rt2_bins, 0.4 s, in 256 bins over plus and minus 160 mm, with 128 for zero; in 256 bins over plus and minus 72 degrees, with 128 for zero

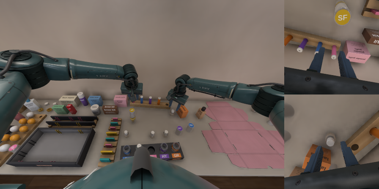R 536 -214 919, 1 0 -100, 66 75 1, 42. L 540 50 1006, 30 -2 -95, 8 100 1, 33. Base. Head 0 41. Camera 113 0 1405, 75 0 -66, 0 -100 0

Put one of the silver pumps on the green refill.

0 128 128 128 128 128 128 158 160 156 128 128 128 140 179 128 128 128 128 128
